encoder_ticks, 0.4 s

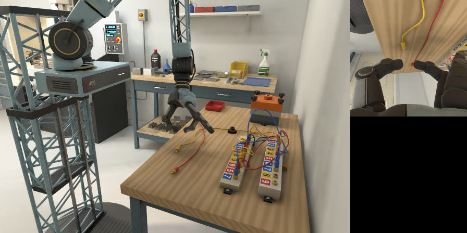R joints -26 40 0 136 -72 30 100, 482 65 962, 13 -46 -88, 99 -1 15, 24, tips 0 -25 158, 30 119 162, 0 22 160, -30 125 157. Torso joints 669. Base. Camera 752 -766 1350, -31 88 -35, 94 33 0
1747,2507,2049,3590,1233,2386,3182,24,0,-25,158,30,119,162,0,22,160,-30,125,157,669,0,0,2048

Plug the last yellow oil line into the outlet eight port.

1704,2546,2016,3607,1127,2386,3270,24,0,-25,158,30,124,157,0,23,161,-30,124,156,670,0,0,2048
